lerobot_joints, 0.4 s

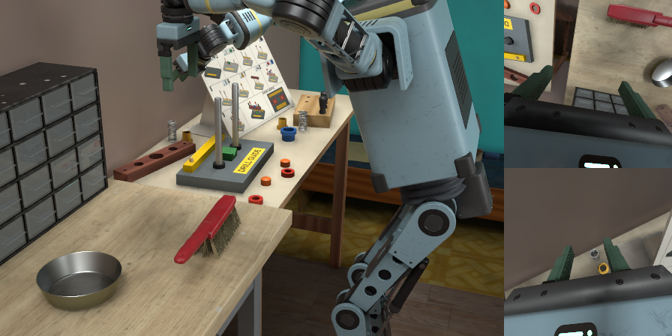R joints 116 18 -108 73 52 -65 -93, 717 -142 216, 69 -19 -69, -27 -96 0, 50. L joints 8 122 23 101 122 -91 22, 408 438 404, 0 0 -100, 0 100 0, 110. Torso joints 456. Base. Camera -208 1657 786, 32 -86 -40, -94 -35 0
{"right_j1.pos": 115.6, "right_j2.pos": 17.5, "right_j3.pos": -108.5, "right_j4.pos": 73.4, "right_j5.pos": 51.8, "right_j6.pos": -65.0, "right_j7.pos": -93.1, "right_grip.pos": 46, "left_j1.pos": 8.2, "left_j2.pos": 122.2, "left_j3.pos": 22.8, "left_j4.pos": 101.3, "left_j5.pos": 122.4, "left_j6.pos": -91.1, "left_j7.pos": 21.7, "left_grip.pos": 100, "t1.pos": 455.8, "forward.pos": 0.0, "left.pos": 0.0, "turn_left.pos": 0.0}

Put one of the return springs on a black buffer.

{"right_j1.pos": 107.0, "right_j2.pos": 14.7, "right_j3.pos": -111.9, "right_j4.pos": 67.6, "right_j5.pos": 44.3, "right_j6.pos": -59.0, "right_j7.pos": -87.3, "right_grip.pos": 46, "left_j1.pos": 8.4, "left_j2.pos": 122.2, "left_j3.pos": 22.8, "left_j4.pos": 101.2, "left_j5.pos": 122.4, "left_j6.pos": -91.3, "left_j7.pos": 21.7, "left_grip.pos": 100, "t1.pos": 455.1, "forward.pos": 0.0, "left.pos": 0.0, "turn_left.pos": 0.0}
